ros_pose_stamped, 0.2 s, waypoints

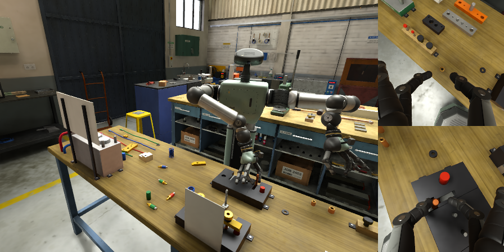R 555 164 64, 43 40 -81, 79 -60 13, 28, tips 0 -25 145, 23 103 129, 0 21 147, -23 103 129. L 524 495 190, 53 21 -82, 37 -93 0, 35, tips 0 27 145, 23 -102 129, 0 -26 146, -23 -102 129. Base. Camera 1442 156 655, -87 -35 -35, -38 93 2
right_pose: {position: {x: 0.5552, y: 0.1645, z: 0.0643}, orientation: {x: -0.844, y: -0.438, z: -0.298, w: 0.081}}
right_gripper: {position: 0.0284}
right_thumb: {thumb_x: 0.0000, thumb_y: -0.0251, thumb_z: 0.1452}
right_index: {index_x: 0.0230, index_y: 0.1026, index_z: 0.1290}
right_middle: {middle_x: 0.0000, middle_y: 0.0210, middle_z: 0.1466}
right_ring: {ring_x: -0.0230, ring_y: 0.1026, ring_z: 0.1290}
left_pose: {position: {x: 0.5243, y: 0.4949, z: 0.1901}, orientation: {x: -0.938, y: -0.177, z: -0.294, w: 0.056}}
left_gripper: {position: 0.0351}
left_thumb: {thumb_x: 0.0000, thumb_y: 0.0272, thumb_z: 0.1447}
left_index: {index_x: 0.0230, index_y: -0.1024, index_z: 0.1292}
left_middle: {middle_x: 0.0000, middle_y: -0.0256, middle_z: 0.1462}
left_ring: {ring_x: -0.0230, ring_y: -0.1024, ring_z: 0.1292}
base: {forward: 0.0000, left: 0.0000, turn_left: 0.000}

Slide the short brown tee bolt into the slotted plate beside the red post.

right_pose: {position: {x: 0.5523, y: 0.1611, z: 0.0623}, orientation: {x: -0.818, y: -0.489, z: -0.273, w: 0.132}}
right_gripper: {position: 0.0249}
right_thumb: {thumb_x: 0.0000, thumb_y: -0.0222, thumb_z: 0.1447}
right_index: {index_x: 0.0230, index_y: 0.1024, index_z: 0.1292}
right_middle: {middle_x: 0.0000, middle_y: 0.0200, middle_z: 0.1465}
right_ring: {ring_x: -0.0230, ring_y: 0.1024, ring_z: 0.1292}
left_pose: {position: {x: 0.5241, y: 0.4951, z: 0.1898}, orientation: {x: -0.937, y: -0.179, z: -0.294, w: 0.059}}
left_gripper: {position: 0.0357}
left_thumb: {thumb_x: 0.0000, thumb_y: 0.0279, thumb_z: 0.1446}
left_index: {index_x: 0.0230, index_y: -0.1021, index_z: 0.1300}
left_middle: {middle_x: 0.0000, middle_y: -0.0257, middle_z: 0.1462}
left_ring: {ring_x: -0.0230, ring_y: -0.1021, ring_z: 0.1300}
base: {forward: 0.0001, left: 0.0002, turn_left: 0.000}
